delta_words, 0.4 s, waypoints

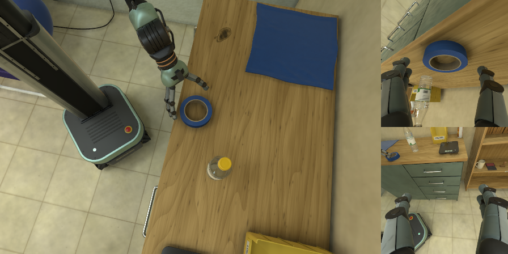R -583 576 -158, 85 52 -7, -11 6 -99, 126, tips 0 -75 146, 12 74 147, -12 74 147. L -5 692 286, 39 81 -43, 74 1 67, 126, tips 0 75 145, 12 -74 147, -12 -74 147. Camera 1608, 0 96 27, 100 0 0

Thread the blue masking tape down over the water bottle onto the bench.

R right 0 tipaway 0 L right 18 down 35 near 18
